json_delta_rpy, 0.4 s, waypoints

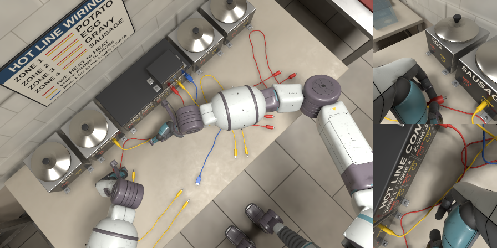R 742 10 89, 21 87 -44, 5 -46 -89, 12, tips 24 35 133, 26 81 135, 9 54 93. L 758 198 106, 24 -38 -89, -35 -89 29, 1, tips 25 -42 133, 27 -70 136, 9 -56 78. Base. Camera 539 7 1260, 13 -12 -98, -73 -68 -2

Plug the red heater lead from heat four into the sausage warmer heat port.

{"right": {"position": {"x": -0.5, "y": 0.9, "z": -1.4}, "rotation": {"roll": -0.8, "pitch": 0.2, "yaw": 0.0}, "thumb": {"thumb_x": -0.6, "thumb_y": 0.3, "thumb_z": 0.7}, "index": {"index_x": 0.1, "index_y": 0.0, "index_z": 0.2}, "middle": {"middle_x": 0.0, "middle_y": 0.1, "middle_z": -0.7}}, "left": {"position": {"x": 48.1, "y": -1.8, "z": -62.0}, "rotation": {"roll": -2.5, "pitch": 2.1, "yaw": 16.5}, "thumb": {"thumb_x": 2.8, "thumb_y": -18.8, "thumb_z": -10.5}, "index": {"index_x": 2.6, "index_y": 16.3, "index_z": -8.8}, "middle": {"middle_x": 0.0, "middle_y": 0.3, "middle_z": -0.8}}, "base": {"forward": 0.1, "left": 0.0, "turn_left": 0.0}}
